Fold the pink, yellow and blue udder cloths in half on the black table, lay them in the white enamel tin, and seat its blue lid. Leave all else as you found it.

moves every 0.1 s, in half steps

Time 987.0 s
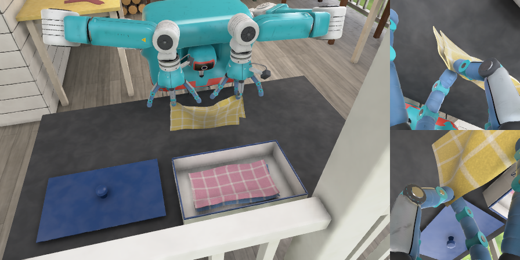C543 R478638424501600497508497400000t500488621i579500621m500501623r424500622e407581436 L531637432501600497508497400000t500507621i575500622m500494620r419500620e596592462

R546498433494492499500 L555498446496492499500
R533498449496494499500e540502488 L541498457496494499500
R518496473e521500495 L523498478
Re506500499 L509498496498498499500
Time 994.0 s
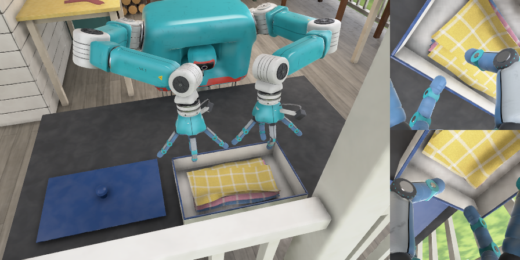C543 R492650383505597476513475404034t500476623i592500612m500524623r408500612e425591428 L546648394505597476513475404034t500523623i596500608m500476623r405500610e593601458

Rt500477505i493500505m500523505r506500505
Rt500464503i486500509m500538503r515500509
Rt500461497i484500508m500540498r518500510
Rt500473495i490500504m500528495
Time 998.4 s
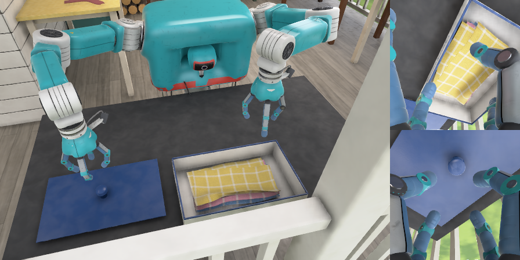C543 R424647370500600499520499402055t500466623i534500623m500534623r466500623e393595436 L544634406500600500599500489058t500529626i576500622m500458626r425500624e590592460

Lt500490499i492500503m500507500r508500504
Lt500490498i491500503m500507500r508500503
L500500500500502500500t500490498i491500503m500506500r509500503
L501512487496510499500t500492498i491500503m500506500r509500503
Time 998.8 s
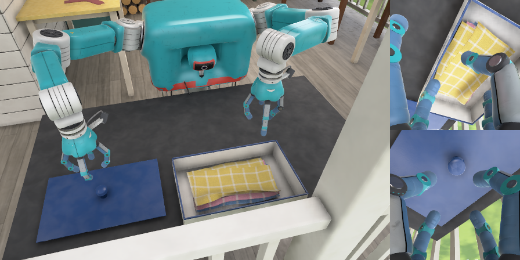C543 R424647370500600499520499402055t500466623i534500623m500534623r466500623e393595436 L544635406500600500599500487038t500517624i566500625m500466626r436500628e590592460

L501528471489518497500i491500502m500506500r509500502
L501538461485524496500i491500502m500506500r509500502
L500542457484528494500i491500502m500506500r509500502
L502544456484530494500i491500501m500506499r509500501
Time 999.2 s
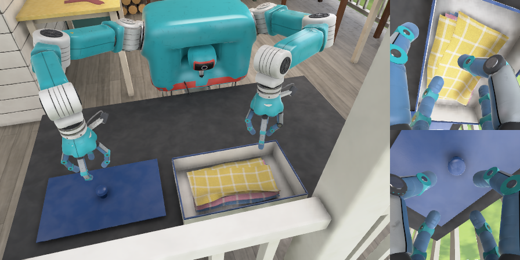C543 R424647370500600499520499402055t500466623i534500623m500534623r466500623e393595436 L544644396503599489595494469028t500513623i555500628m500472626r447500630e588597458

L501544454484530494500i491500501m500507499r509500501
L501544454484528492500i491500501m500507499r509500501
L502540456484526492500i491500500m500506499r509500500
L502534465486524493500i491500500m500506499r509500500
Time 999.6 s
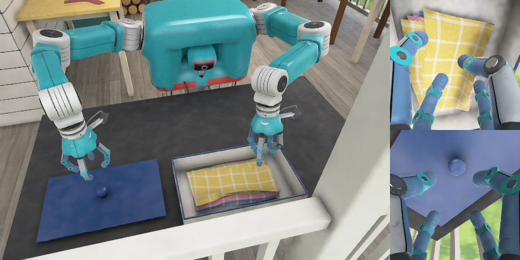C543 R424647370500600499520499402055t500466623i534500623m500534623r466500623e393595436 L545654386505597477586484451020t500513623i545500629m500480625r458500631e586602456

L502526473488518493500i491500500m500506498r509500500
L501514485493510496500i491500500m500506498r509500500
Li491500499m500504499r509500499
Li491500499r509500499
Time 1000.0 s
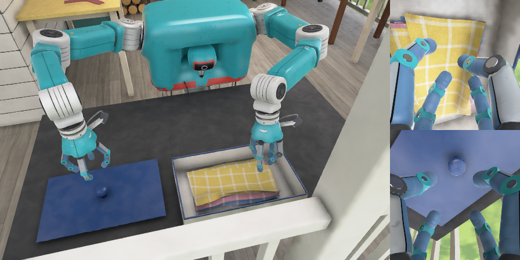C543 R424647370500600499520499402055t500466623i534500623m500534623r466500623e393595436 L545657383505596473582480447014t500513623i534500628m500486623r468500631e585605455

Li491500499r508500499
Li491500498r507500499
Li492500498
L499512494500502498500i492500498r503500499
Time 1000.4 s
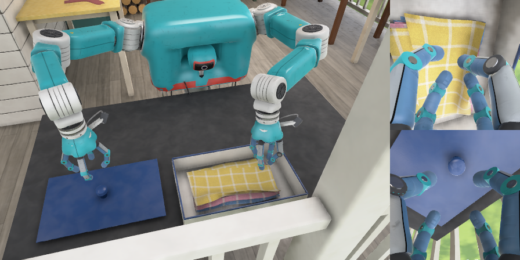C543 R424647370500600499520499402055t500466623i534500623m500534623r466500623e393595436 L545657383505596473582480447014t500513623i524500626m500486623r476500630e585605455

L500538484497506497500i492500498r502500499
L501554479497508497500i493500498
L503554485i493500498r502500499
L500546492r502500499
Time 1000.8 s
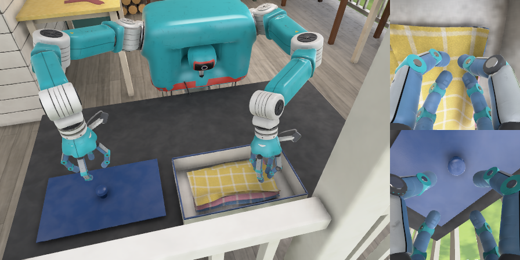C543 R424647370500600499520499402055t500466623i534500623m500534623r466500623e393595436 L545668379506596471580478444014t500513623i516500624m500486623r478500628e582611454

L500538498r502500499
L500528500r502500499
L500520502r502500499
L500510502500502500500r502500499
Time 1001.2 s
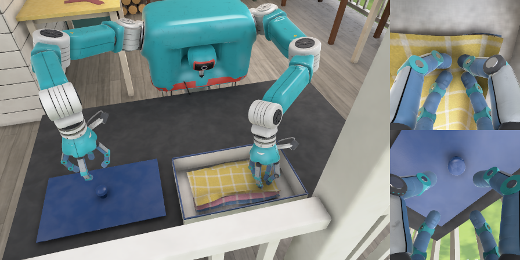C543 R424647370500600499520499402055t500466623i534500623m500534623r466500623e393595436 L545675378506596471580478444014t500513623i514500624m500486623r481500627e581615453

Lr502500499
L499498502r502500499
Lr502500499
Lr502500499
L500498502r502500499
L500500502r502500499
Lr502500499
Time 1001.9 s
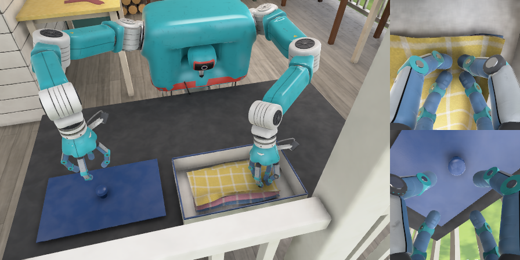C543 R424647370500600499520499402055t500466623i534500623m500534623r466500623e393595436 L545675378506596471579478443014t500513623i513500623m500486623r484500625e581615453

L500500500r501500499
Lr501500499
Lr501500499
Lr501500499
L499500502
L499502502
hold
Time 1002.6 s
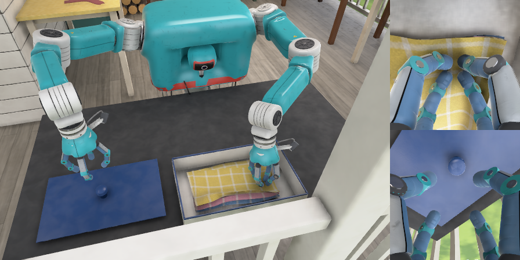C543 R424647370500600499520499402055t500466623i534500623m500534623r466500623e393595436 L545675378506596471579478443013t500513623i513500623m500487623r487500623e581615453

hold
L498500507
L495500514
L494500516
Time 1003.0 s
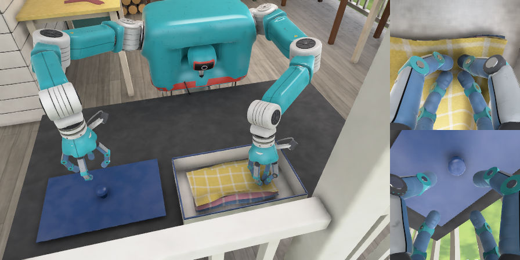C543 R424647370500600499520499402055t500466623i534500623m500534623r466500623e393595436 L544675380506596471579478443013t500513623i512500622m500487623r487500623e582615454

L494498516
hold
hold
hold
hold
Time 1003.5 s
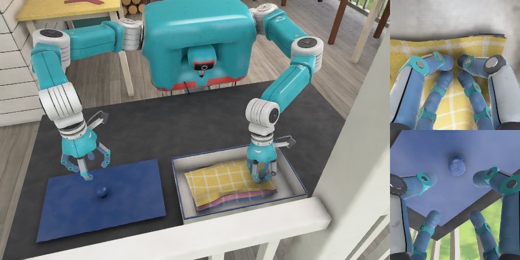C543 R424647370500600499520499402055t500466623i534500623m500534623r466500623e393595436 L544675381506596471579478443013t500513623i512500622m500487623r487500623e583615454

L503500489
L509500477
L513498470
L513498470
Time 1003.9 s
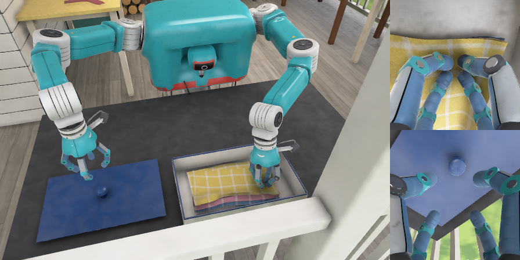C543 R424647370500600499520499402055t500466623i534500623m500534623r466500623e393595436 L546675376506596472579479443013t500513623i512500622m500487623r487500623e580616453

L511492477
L507482486
L499464496
L493452506
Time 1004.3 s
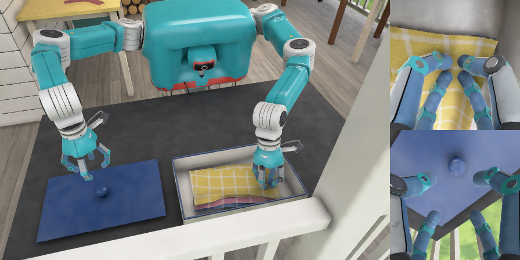C543 R424647370500600499520499402055t500466623i534500623m500534623r466500623e393595436 L546671374506596472579478443013t500513623i513500623m500487623r487500623e576615453

L494464508
hold
hold
hold
L496486507502504500500t500504500i525500506m500496500r475500506
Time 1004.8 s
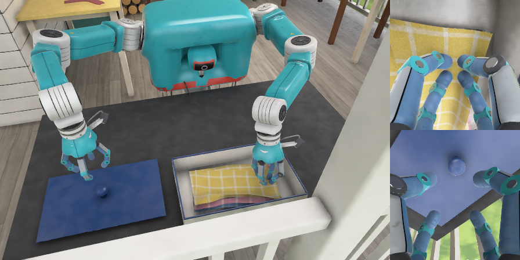C543 R424647370500600499520499402055t500466623i534500623m500534623r466500623e393595436 L546668374506596472579478443013t500513623i513500623m500487623r487500623e577612453

L492478510506510499500t500513500i576500490m500487500r424500490
L491472513510514498500t500516500m500484500r428500488
L489472513512516497500i549500484
L489472513510516498500i518500491
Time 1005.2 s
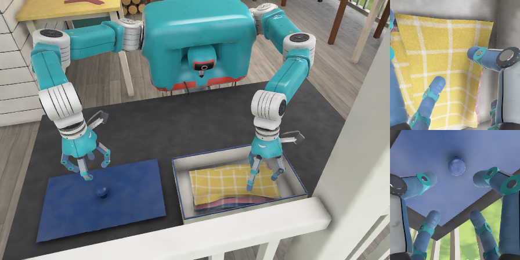C543 R424647370500600499520499402055t500466623i534500623m500534623r466500623e393595436 L544663377505597477573481434042t500528623i583500618m500473623r416500618e575610453

L487476513510516498500i510500493r491500493
L487480513510516500500i508500493r493500494
L485482514508516500500r494500495
L487486513508516498500
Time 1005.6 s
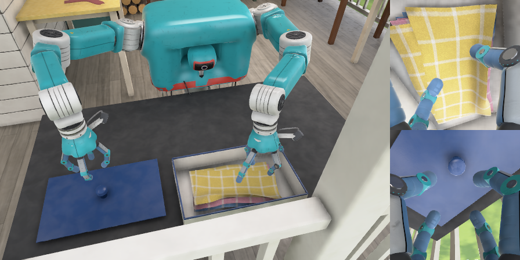C543 R424647370500600499520499402055t500466623i534500623m500534623r466500623e393595436 L541659379503599483564485425046t500530623i594500610m500470623r406500610e572608453

L487490513508516498500i501500499r498500498
L485492514508514500500i500500501
L487494513508514500500
L487496513508516500500i501500500
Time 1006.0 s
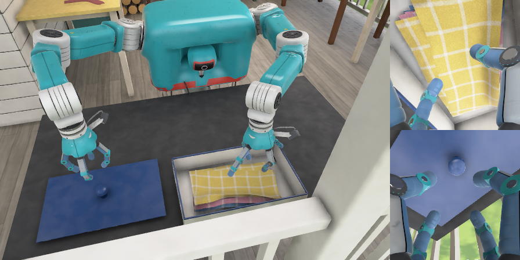C543 R424647370500600499520499402055t500466623i534500623m500534623r466500623e393595436 L538658382502599489555490417047t500530623i596500609m500470623r404500609e569608452

L485496514508516500500
L484496512508514500500
L486496512508514500500
L486496512506514501500
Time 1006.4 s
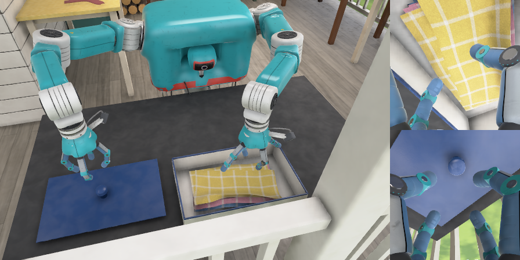C543 R424647370500600499520499402055t500466623i534500623m500534623r466500623e393595436 L535658384501600496545496411047t500530623i595500609m500470623r404500608e565608452

L488496511504510501500
L495496505502506501500
L499496502
hold
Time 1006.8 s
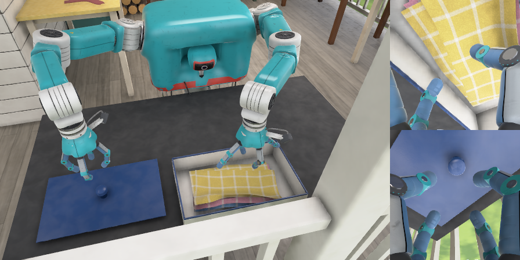C543 R424647370500600499520499402055t500466623i534500623m500534623r466500623e393595436 L533658386500600498540498409047t500530623i595500609m500470623r404500608e564608452

hold
L499520504
L499544506
L501552506
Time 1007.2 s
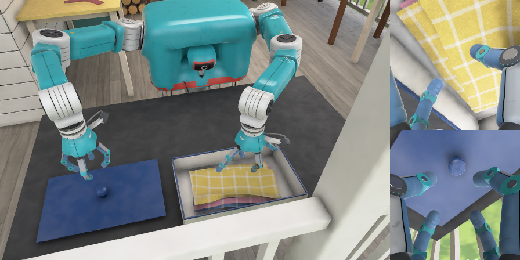C543 R424647370500600499520499402055t500466623i534500623m500534623r466500623e393595436 L533664386500600498540498409047t500530623i595500609m500470623r404500608e565610452

L501546506500500498500
L499540506
L499534504
L499528502
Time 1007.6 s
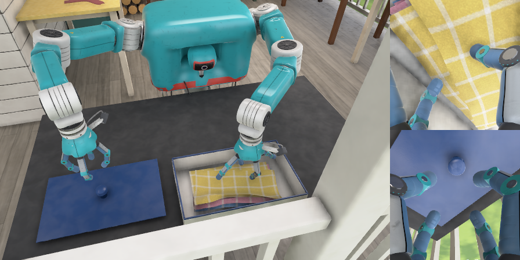C543 R424647370500600499520499402055t500466623i534500623m500534623r466500623e393595436 L533673387501600498540498409047t500530623i595500609m500470623r404500608e566615452

L499522502
L500516502
L500512502
hold
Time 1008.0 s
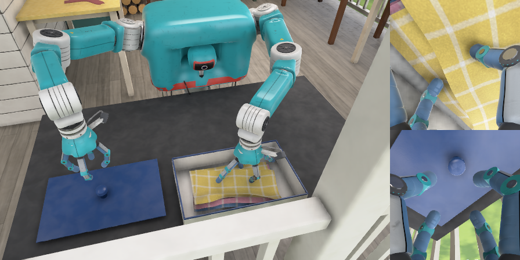C543 R424647370500600499520499402055t500466623i534500623m500534623r466500623e393595436 L533676387501600498540497409046t500530623i595500609m500471623r404500608e566618452

L500504502
hold
hold
L500502502t500499500
Lm500499501
hold
L499500502
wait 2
Lt500496501m500503501
L499502504t500495500m500504500
L498502507t500495500m500505500
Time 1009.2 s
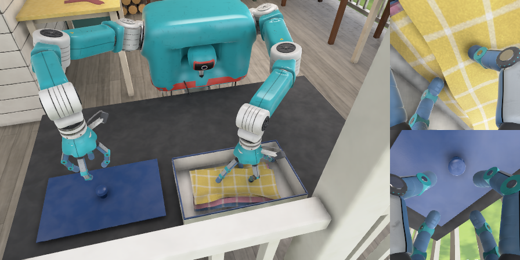C543 R424647370500600499520499402055t500466623i534500623m500534623r466500623e393595436 L533676387501600498540497409041t500527624i595500609m500473623r404500608e566618452

L498502507t500494500m500505500
Lm500505500
L499502506t500498499m500501500
Lt500486494i499500500m500518492r502500502
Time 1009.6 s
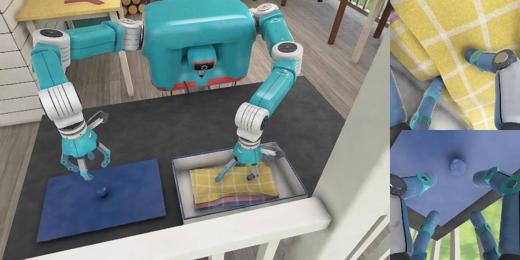C543 R424647370500600499520499402055t500466623i534500623m500534623r466500623e393595436 L533676388501600497540497409033t500523624i595500609m500477623r404500608e568617452

Lt500477487i497500503m500531482r504500503
Lt500478487i495500504m500530481r505500504
Lt500490495i494500504m500514492r505500504
Lt500498501i494500504m500503500r505500504
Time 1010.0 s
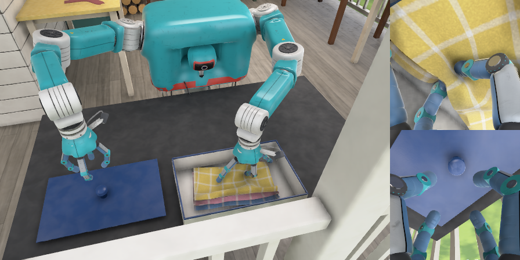C543 R424647370500600499520499402055t500466623i534500623m500534623r466500623e393595436 L533677388501600498540498409001t500508617i589500614m500494615r409500612e568618452

Lt500504503i494500504m500495504r505500504
Lt500508505i494500504m500489507r506500504
Lt500506504i497500502m500491506r505500503
Lt500503503i503500498r499500500
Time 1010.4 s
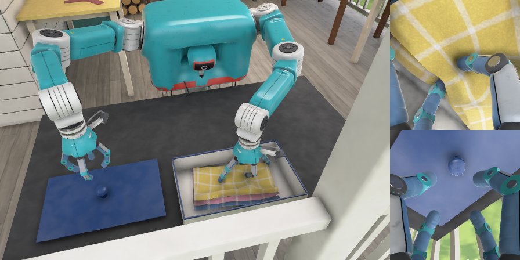C543 R424647370500600499520499402055t500466623i534500623m500534623r466500623e393595436 L533676388501600498540497409012t500513621i583500618m500487621r415500617e568618452

Lt500501502i507500495m500498502r495500497
Li508500494r494500495
Li507500495r494500495
Li505500496
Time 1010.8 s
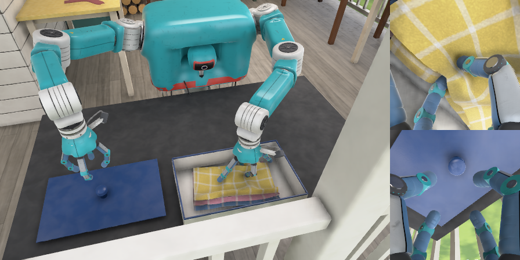C543 R424647370500600499520499402055t500466623i534500623m500534623r466500623e393595436 L533676388501600498540497409012t500512622i591500613m500487622r411500614e568617452

L500498500
L500492500t500501501
L500486500i501500499r497500497
L501482498m500499500
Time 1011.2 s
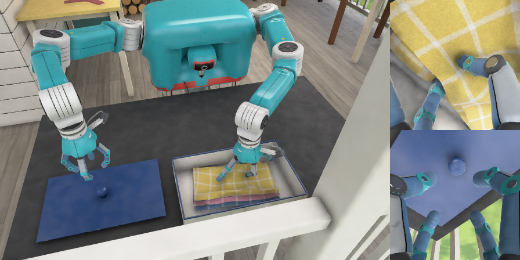C543 R424647370500600499520499402055t500466623i534500623m500534623r466500623e393595436 L533675388501600498540498409014t500513623i593500611m500486623r408500612e567617452

L501484498t500505500i503500498m500496500r497500497
Lt500508500m500494500r496500496
hold
hold
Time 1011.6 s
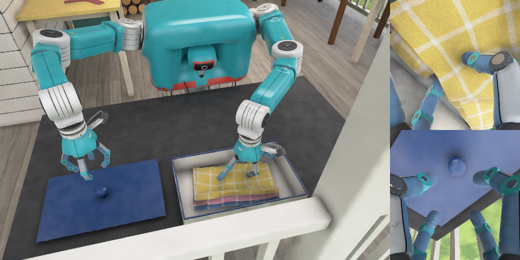C543 R424647370500600499520499402055t500466623i534500623m500534623r466500623e393595436 L533673387501600498540498409025t500520623i597500608m500481623r408500612e567616452

Lt500501500
L500496502t500506500m500493500
L500494502
L500492500
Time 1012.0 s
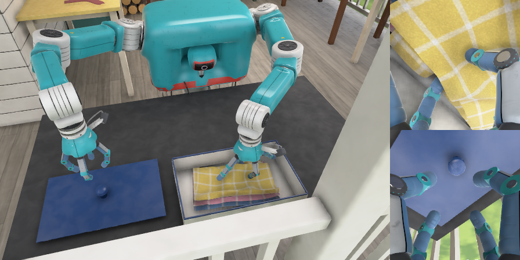C543 R424647370500600499520499402055t500466623i534500623m500534623r466500623e393595436 L533673387501600498540498409036t500525623i596500608m500476623r408500612e567616452

L500490500
L500492500
L502492500
L500492500
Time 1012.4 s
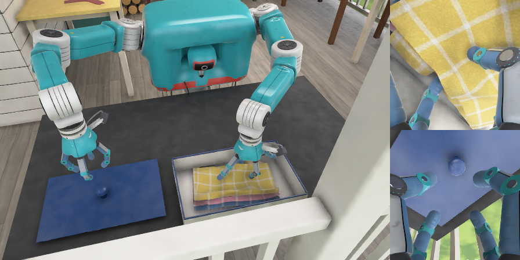C543 R424647370500600499520499402055t500466623i534500623m500534623r466500623e393595436 L533672387501600498540498409040t500527623i596500608m500474623r408500612e566615452

L500492500
L500494502
hold
L500496502
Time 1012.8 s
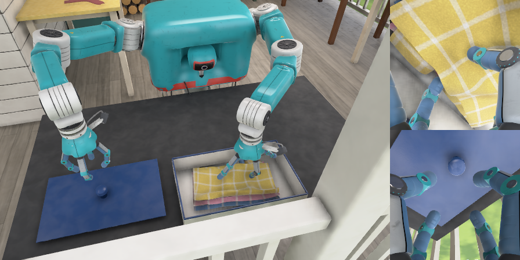C543 R424647370500600499520499402055t500466623i534500623m500534623r466500623e393595436 L533671387501600498540498409040t500527623i596500608m500473623r408500612e566615452

hold
hold
L496494509
L493488514
L494482516
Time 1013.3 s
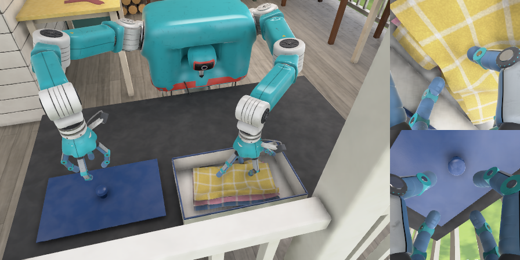C543 R424647370500600499520499402055t500466623i534500623m500534623r466500623e393595436 L533670388501600498540497409040t500527623i596500608m500473623r408500612e568614452

L494476516
L495466514
L500454510500498500500
L510436506500492502500
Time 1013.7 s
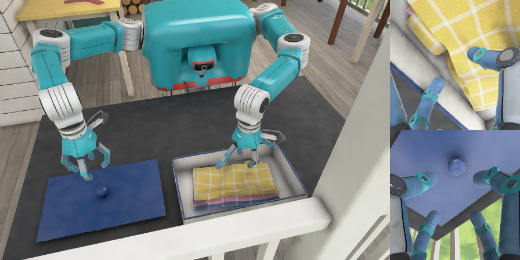C543 R424647370500600499520499402055t500466623i534500623m500534623r466500623e393595436 L532662391501600498542497409040t500527623i596500608m500473623r408500612e571610452

L519424504500488502500
L523424501500486500500
L521434501500486500500
L513458501
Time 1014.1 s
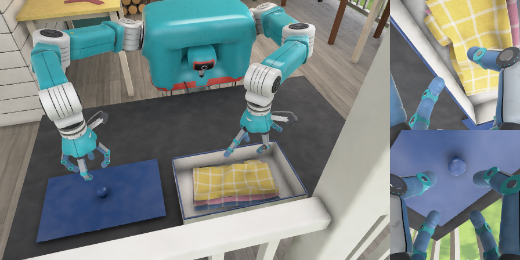C543 R424647370500600499520499402055t500466623i534500623m500534623r466500623e393595436 L537647391500600498550498414040t500527623i596500608m500473623r408500612e573602453

hold
hold
hold
L502492510500488500500t500505500m500495500
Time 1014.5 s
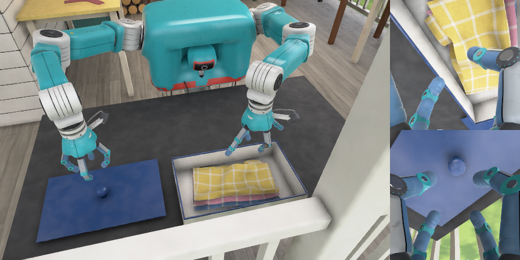C543 R424647370500600499520499402055t500466623i534500623m500534623r466500623e393595436 L537647391501600498551498414040t500527623i596500608m500473623r408500612e573601454

L506488515500476500500t500513500m500487500
L509484519500470500500t500520500m500479500
L509482520500468502500t500524500m500475500
L508480523500466502500t500518500m500481500
